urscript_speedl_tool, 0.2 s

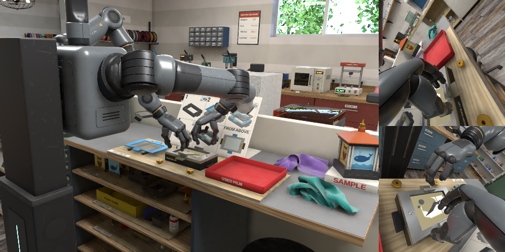R 74 377 1264, -2 100 -1, -100 -2 1, 43, tips 17 17 123, 26 76 125, 6 77 124, -13 41 66. L -44 382 1205, 15 96 22, -90 4 44, 43, tips 17 -17 123, 26 -76 124, 6 -76 124, -13 -40 67. Base. Camera 473, 1 24 97, 100 -2 0

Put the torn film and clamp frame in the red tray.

speedl(in_tool([-0.096, 0.016, 0.014, 0.01, -0.03, 1.54]), a=5) # right
rq_move(141) # right
set_thumb([0.000, 0.000, 0.000]) # right
set_index([0.000, 0.000, 0.000]) # right
set_middle([0.000, 0.000, 0.000]) # right
set_ring([0.000, 0.000, 0.000]) # right
speedl(in_tool([-0.014, -0.044, 0.000, 0.03, -0.18, 0.13]), a=5) # left
rq_move(143) # left
set_thumb([0.000, 0.000, 0.000]) # left
set_index([0.000, 0.000, 0.000]) # left
set_middle([0.000, 0.000, 0.000]) # left
set_ring([0.000, 0.000, 0.000]) # left
set_base([0.000, 0.000, 0.00])
